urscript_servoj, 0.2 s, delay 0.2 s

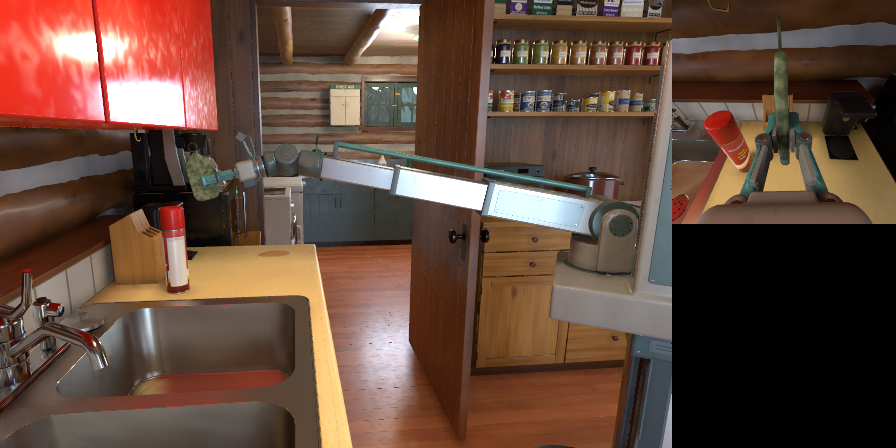R joints -22 100 225 178 37 -29 143, 1012 453 1181, 76 61 -22, 63 -78 0, 11. Torso joints 591. Base. Camera 133 1309 1300, 47 -86 -20, -88 -48 0
servoj([-0.3785, 1.7475, 0.225, 0.178, 0.6396, -0.4998, 2.4973])
rq_move(227)
set_torso([0.591])
set_base([0.000, 0.000, 0.0000])

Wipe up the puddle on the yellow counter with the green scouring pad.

servoj([-0.3236, 1.7774, 0.225, 0.179, 0.2980, -0.9560, 2.7619])
rq_move(255)
